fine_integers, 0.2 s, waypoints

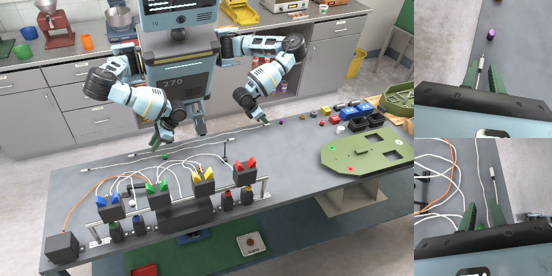R 396 -218 71, 0 -62 -79, -100 0 0, 29. L 365 337 47, 0 61 -79, 100 1 0, 24. Base. Camera 1312 -228 952, -70 20 -69, 30 95 -3
39613,-21840,7051,18349,-18413,6299,2890,36488,33704,4666,-18306,-18493,-6294,2359,0,0,0

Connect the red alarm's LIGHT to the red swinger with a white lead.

37813,-26040,7151,18349,-18413,6299,2390,36543,33683,4838,-18308,-18515,-6324,2359,14,5,2
